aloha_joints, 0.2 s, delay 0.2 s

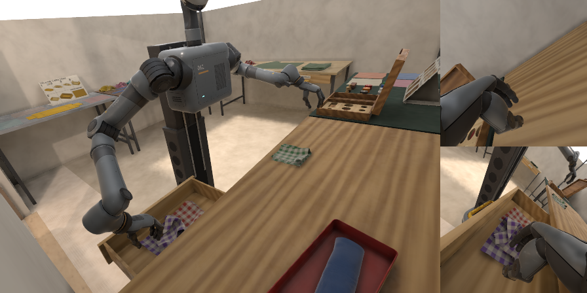R joints -40 42 23 100 85 -89 -115, 166 -504 758, 1 -5 -100, 3 100 -5, 41, tips 17 18 124, 26 75 125, 6 75 124, -15 75 121. L joints -48 59 21 132 32 -39 38, 411 472 963, 21 3 -98, -96 -19 -21, 28, tips 17 -25 124, 26 -69 125, 6 -69 125, -15 -69 121. Torso joints 705. Base. Camera 749 -716 1379, -58 66 -47, 78 61 -11
[-0.837, 1.024, 0.367, 2.305, 0.563, -0.681, 0.669, 0.29, 0.017, -0.025, 0.124, 0.026, -0.069, 0.125, 0.006, -0.069, 0.125, -0.015, -0.069, 0.121, -0.703, 0.736, 0.401, 1.752, 1.478, -1.555, -2.003, 0.42, 0.017, 0.018, 0.124, 0.026, 0.075, 0.125, 0.006, 0.075, 0.124, -0.015, 0.075, 0.121, 0.705, 0.000, 0.000, 0.000]

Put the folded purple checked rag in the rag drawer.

[-0.837, 1.024, 0.367, 2.305, 0.563, -0.681, 0.669, 0.29, 0.017, -0.025, 0.124, 0.025, -0.069, 0.125, 0.006, -0.069, 0.125, -0.015, -0.070, 0.121, -0.624, 0.753, 0.372, 1.588, 1.496, -1.569, -2.095, 0.43, 0.017, 0.018, 0.124, 0.026, 0.075, 0.124, 0.006, 0.075, 0.125, -0.016, 0.075, 0.121, 0.705, 0.000, 0.000, 0.000]
